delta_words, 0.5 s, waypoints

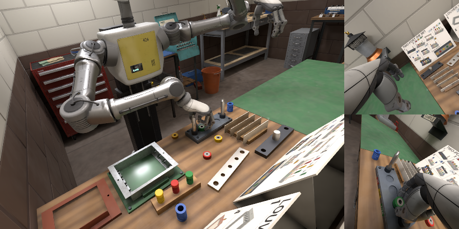R 67 494 664, 1 100 0, 99 -1 -15, 23, tips 15 29 134, 25 69 135, 7 67 135, -11 47 60. L 358 171 815, 0 100 0, -59 0 81, 66, tips 12 -10 134, 25 -92 136, 6 -92 136, -11 -44 71. Base. Camera 534, -7 53 85, 99 13 0

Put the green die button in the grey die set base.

R down 2 close 15t500513497i499494499m500493497r500500500 L right 0 tipaway 0t500500500i500500500m500500500r500500500 B500500500
